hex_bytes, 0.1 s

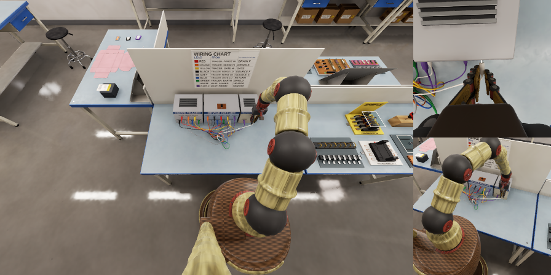R 368 980 635, 0 100 4, 100 0 1, 11. Base. Head 0 63. Camera 1086, 0 90 45, 100 0 0

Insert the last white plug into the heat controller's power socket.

821800803800800800FFD800800800800800
